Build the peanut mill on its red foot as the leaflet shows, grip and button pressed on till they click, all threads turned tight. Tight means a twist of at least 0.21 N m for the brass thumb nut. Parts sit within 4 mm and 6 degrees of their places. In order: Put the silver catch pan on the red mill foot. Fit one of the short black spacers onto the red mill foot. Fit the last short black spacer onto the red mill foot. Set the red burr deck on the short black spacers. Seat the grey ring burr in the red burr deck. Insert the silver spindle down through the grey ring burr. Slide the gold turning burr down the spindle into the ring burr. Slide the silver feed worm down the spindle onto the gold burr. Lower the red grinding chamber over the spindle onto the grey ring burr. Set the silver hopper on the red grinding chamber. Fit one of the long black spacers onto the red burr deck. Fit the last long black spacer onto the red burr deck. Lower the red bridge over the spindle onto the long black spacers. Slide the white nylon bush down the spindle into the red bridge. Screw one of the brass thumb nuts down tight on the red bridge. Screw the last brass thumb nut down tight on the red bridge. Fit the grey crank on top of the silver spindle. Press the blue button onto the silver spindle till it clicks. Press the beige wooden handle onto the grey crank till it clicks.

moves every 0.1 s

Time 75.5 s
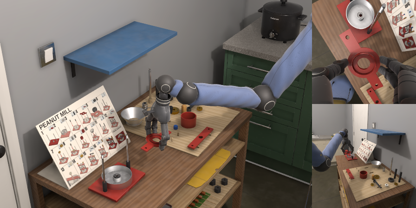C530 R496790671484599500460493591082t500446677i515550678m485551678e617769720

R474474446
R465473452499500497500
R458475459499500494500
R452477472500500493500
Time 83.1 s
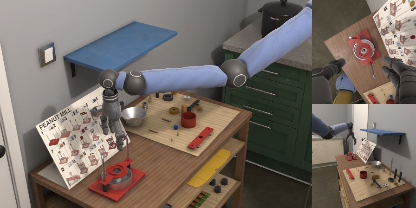C530 R455773652501600500459500591103t500436677i515562678m485562678e578722689

R506495508500498500500t500511500i500491500m500493500
R511493518500495500500t500514500i500488500m500489500
R518497533500490501500i500488500m500489500
R525501543501485502500i500495500m500496500
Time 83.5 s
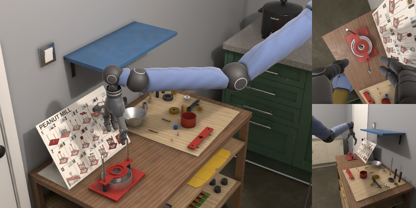C530 R457772657501600500454500589085t500446677i515554678m485555678e582730696

R530506550501483505500i500496500m500495500
R533508552502483507500t500497500i500495500m500494500
R534511552503483509500t500501500i500498500m500498500
R534512552504483511500t500505500i500497500m500497500
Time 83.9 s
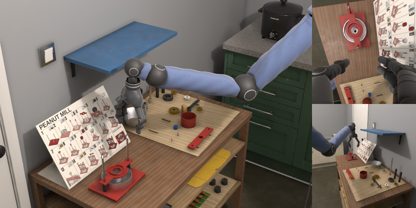C530 R472775682488599502431491572077t500448677i515547678m485548678e598754714

R534513552506483512500t500502500i500501500m500500499
R533514553508484513500t500501500i500501500
R532515553509484512500i500501500
R532516555511484512500
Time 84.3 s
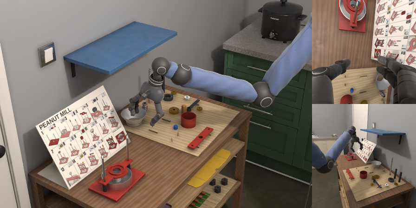C530 R485781706468595507419469551074t500451677i515548678m485548678e621772732

R531516556512485511500
R529517557513486509500m500500501
R527517557513486506500
R525517558513487503500
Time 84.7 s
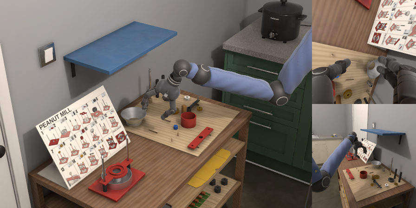C530 R497789731453587514416451524074t500451677i515548678m485548678e645781752

R523516558513487500500
R522516558513488498500
R520515559511489495500
R517515559510489492500
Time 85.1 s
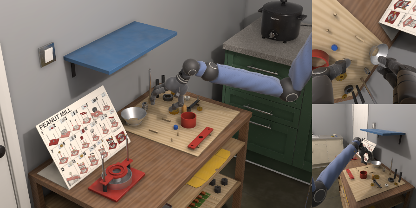C530 R505796758452585521413451498074t500451677i515548678m485548678e659783763

R515516559508489490500
R513514560506489488500
R512514560504489486500
R510514561502489484500
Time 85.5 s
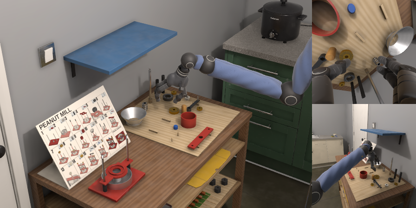C530 R511804786463590522408468478074t500451677i515548678m485548678e658784756

R508514561499489483500
R506513561498489483500
R504512558496489483500
R502510554495489484500
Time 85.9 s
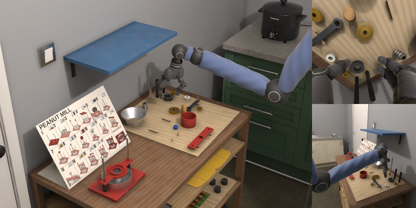C530 R513811813484598514408490462074t500451677i515548678m485548678e639778754

R501508541495492488500
R501506528497496493500
R501503514499498496500
hold
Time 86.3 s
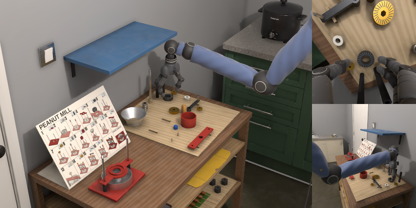C530 R513816827496600507411500454074t500451677i515548678m485548678e628771761

hold
R501498499
hold
hold
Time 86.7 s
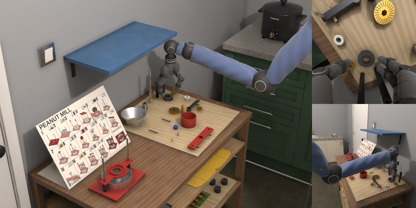C530 R513815827496600508411500454074t500451677i515548678m485548678e628771762

hold
R500499499
hold
hold
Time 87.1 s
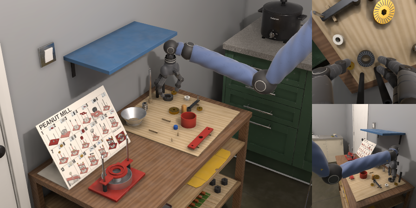C530 R513816827496600508411500454074t500451677i515548678m485548678e628771762

R499507498
R497515498
R499517499
R501514500
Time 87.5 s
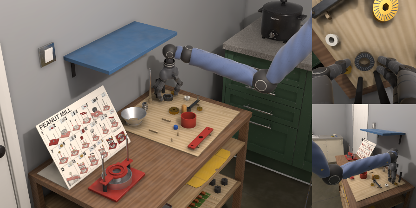C530 R512823826496600508411500454074t500451677i515548678m485548678e629771764

R502507499
R501501499i500500501
hold
R501501499i500500501
Rt500504500i500496501m500496500
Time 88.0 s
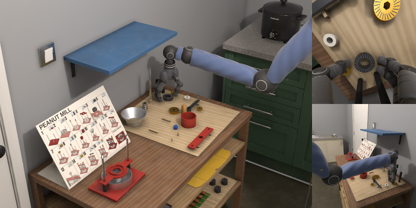C530 R512823826495600507411499454074t500451677i515547677m485548678e629771764

R501498499t500505500i500495501m500495500
R501495499t500505500
Rt500505500i500495500m500495500
Rt500505500i500495500m500495500
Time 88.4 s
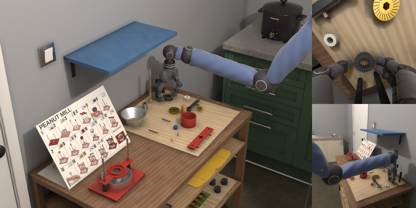C530 R512823826496600507411500454064t500456677i515543678m485543679e629771764

Rt500505500i500495500m500494500
Rt500505500i500495500m500494500
Rt500505500i500495500m500494500
Rt500505500i500495500m500494500
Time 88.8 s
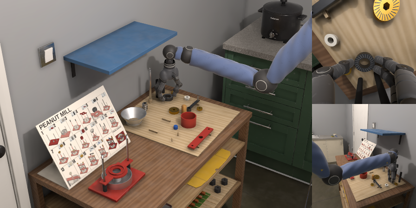C530 R512823826496600508411500454052t500462677i515538678m485536679e629771764

Rt500501500i500495500m500499500
Rt500506499i500496499m500495499
Rt500512497i500493498m500491498
Rt500517495i500489497m500488496
Rm500488497
Rt500516496i500488498m500487497
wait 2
R501497499
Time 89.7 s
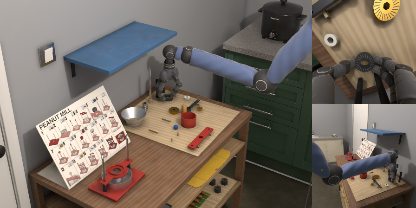C530 R512823826496600508411500454049t500464676i515536678m485535678e629771764

R502496499
hold
R501497499
hold
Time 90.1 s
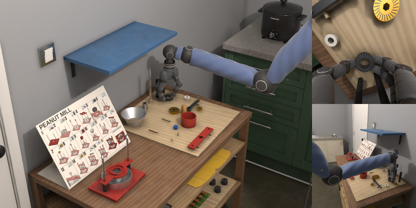C530 R512822826496600508411500454049t500464676i515536678m485535678e629771763

hold
R501489499
R501481496501499501500
R499480485502495504500
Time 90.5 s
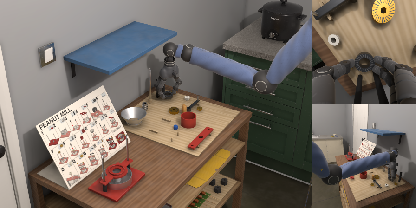C530 R511818825494599509412499453049t500464676i515536678m485535678e629771762

R498483471504491506500
R496481456507488508500
R495478447508487510500
R494477443507487511500
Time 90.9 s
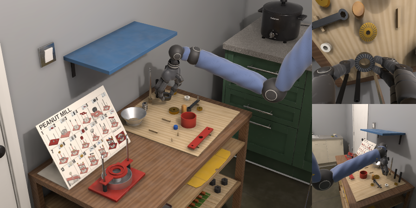C530 R509811808481597515421494439049t500464676i515536678m485535678e638778754

R494477442507486510500
R492477441506487508500
R491477441504487507500
R490477441503487505500
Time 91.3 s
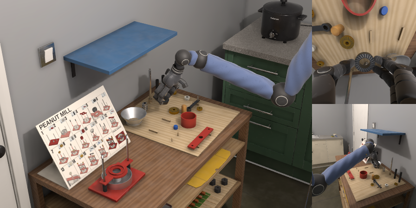C530 R506800779464591519437491422049t500464676i515536678m485535678e648782750

R489476441503488504500
R488476441502488502500
R487476441501488501500
R486477441501488499500
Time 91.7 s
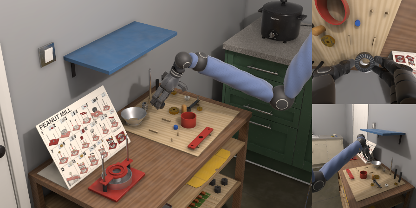C530 R500791752459590515453493412049t500464676i515536678m485535678e645782743

R485477442500488498500
R484477441500488497500
R483478441500488496500
R481479442499489495500
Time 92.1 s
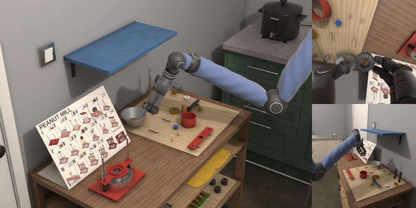C530 R493782727462592509469496405049t500464676i515536678m485535678e633778726

R480480442499489494500e461478456
R478480442500489493500
R477480442500489493500
R476482443500489493500
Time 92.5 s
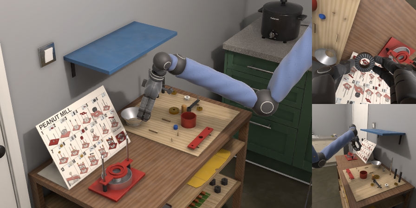C530 R483775701471596503485499401049t500464676i515536678m485535678e617768708

R475483443499489493500
R473484444499489492500
R471485443500489493500
R470487444501489494500
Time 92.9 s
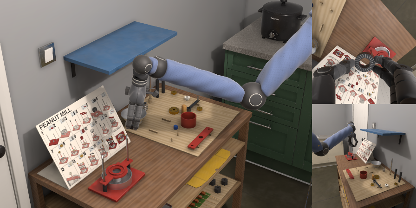C530 R472770679481598500500500400049t500464676i515536678m485535678e601752696

R469490447500489494500
R470492452499489495500
R472495457499490496500
R479499469500492498500
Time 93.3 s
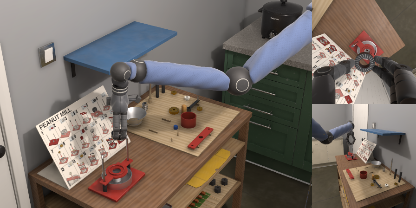C530 R457768655492600499517500402049t500464676i515536678m485535678e584731691

R487501481499495500500
R495501492
R500499498499499501500
hold
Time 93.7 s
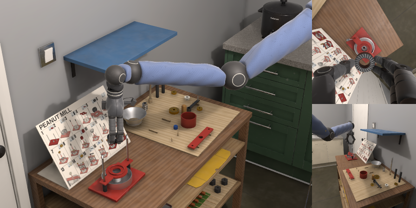C530 R455769652492600498521500402049t500464676i515536678m485535678e579725691

hold
R502498500
hold
R502498500
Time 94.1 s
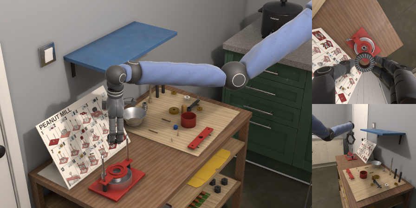C530 R455770652492600498521500402049t500464676i515536678m485535678e579725691

R503498500
R503498500
hold
hold
R500502498501500499500
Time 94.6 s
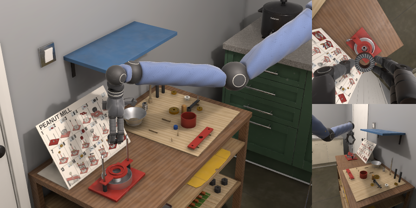C530 R455770652492600498521500402049t500464676i515536678m485535678e580726691

R499509497501501497500
R500520499i500487496
R501529500
R503536500500500500500
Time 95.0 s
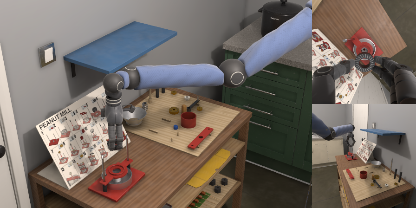C530 R454778652495600499520500402049t500464676i515536678m485535678e578724694

R503538499
R503539499
R502537500
R502528500
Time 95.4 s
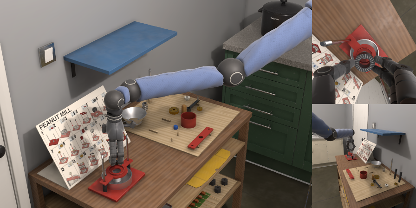C530 R454798652496600500520500402049t500464676i515536678m485535678e577724697

R503518499
R503507499
hold
hold
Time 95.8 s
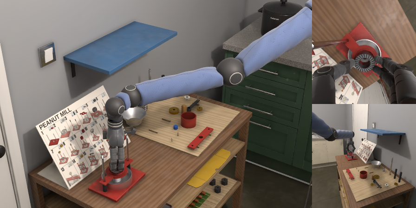C530 R454804652495600499520500402049t500464676i515536678m485535678e577724698

hold
hold
hold
R502497499
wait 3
R503498499
R503500499
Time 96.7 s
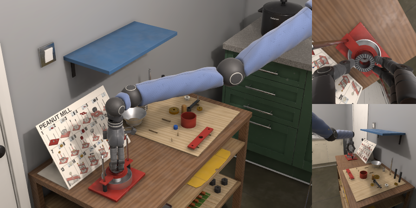C530 R455804651495600499520500402049t500464676i515536678m485535678e577724698

R502501499
R502501499
R502501499
R503501499
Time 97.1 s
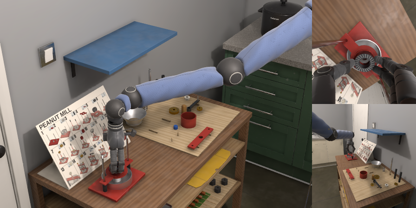C530 R454806651495600499520500402049t500464676i515536678m485535678e577724698

R503500500
R502500500
R502500500
R502499499
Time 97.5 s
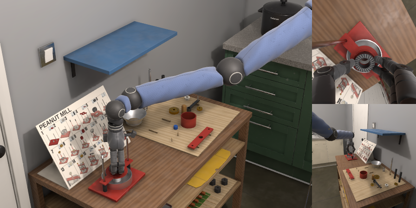C530 R455807651495600499520500402049t500464676i515536678m485535678e577724698

R503500499
R503500499
R503501499
R502500499
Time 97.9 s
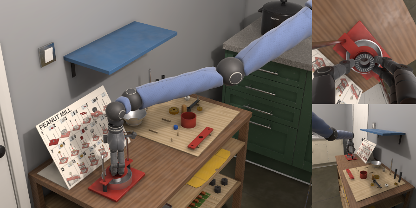C530 R455808651495600499520500402049t500464676i515536678m485535678e577724698

R503497500
hold
hold
hold
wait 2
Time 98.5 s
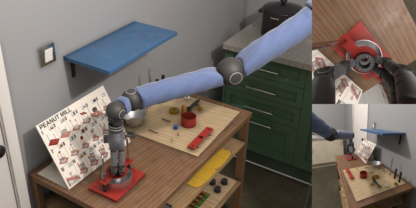C530 R455808651495600499520500402049t500464676i515536678m485535678e577724698

R502496499t500514497i500489498m500489498
R502497499t500506499i500495499m500495499
R502497499t500499500i500501500m500501500
R502495500t500498500i500502500m500502500
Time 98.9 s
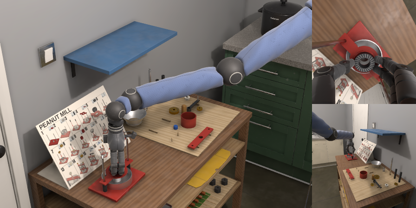C530 R455808651495600499520500402052t500462677i515537678m485536678e577724698

R502484500t500497500i500503500m500503500
R502471500t500497500i500504500m500504500
R502457499t500492500i500507500m500508500
R503449499
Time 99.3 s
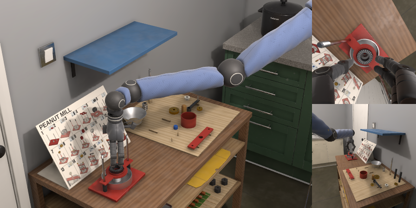C530 R454794652494600499520500402062t500457677i515542678m485542678e578725697

R503446498
R502450497
R501460498
R502472499
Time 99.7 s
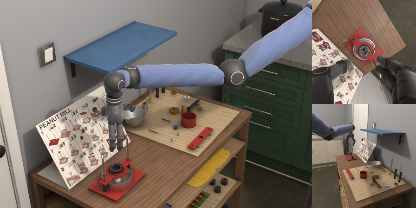C530 R455776652494600499520500402068t500454677i515544678m485545678e578723693

R502485499
hold
hold
R502498499
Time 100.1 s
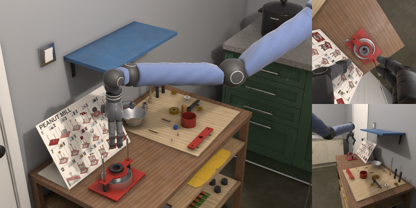C530 R455773652495600499520500402068t500454677i515545678m485545678e577722692

R502496499t500504500i500496500m500496500
R502487501501498501500t500512500i500488500m500488500
R502478504503496503500t500512500m500488500
R503477513505491506500t500503500i500499500m500499500
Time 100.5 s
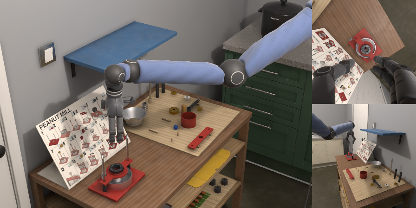C530 R455767653491600502525504403048t500464677i515535678m485535678e578723691

R503482523508486509500t500505499i500496500m500496499
R504489533511483511500t500504500m500496500
R507496540514481512500t500505499i500497499m500496499
R509502546516480511500t500509498i500493499m500493499
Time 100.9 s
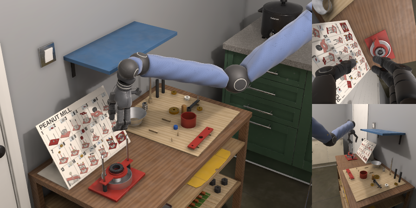C530 R456764669472595514547527416042t500468676i515533677m485532678e583734701

R510506548517480510500t500501500i500499500m500499500
R512509549518481508500t500505499i500496499m500496499
R514510550519483507500t500497501i500500501m500501501
R514510547518484506500t500497501
